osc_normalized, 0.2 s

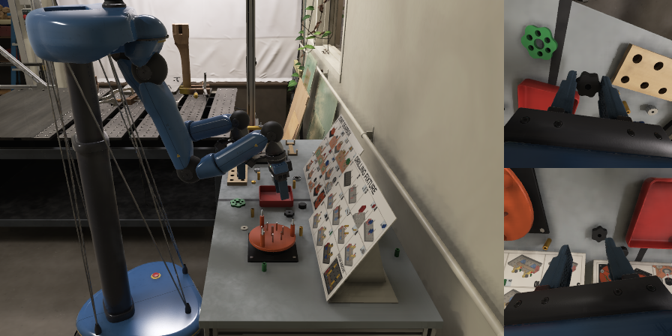R 445 -447 113, 15 -10 -98, 24 97 -6, 51. L 405 -189 84, 1 -1 -100, 33 95 -1, 35. Base. Camera -221 -1578 798, 40 82 -41, 90 -44 0

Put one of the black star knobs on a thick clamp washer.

[0.161, 0.029, -0.115, 0.050, 0.141, 0.325, -0.07, 0.164, 0.216, 0.106, -0.020, -0.019, 0.433, 0.47, 0.000, 0.000, 0.000]
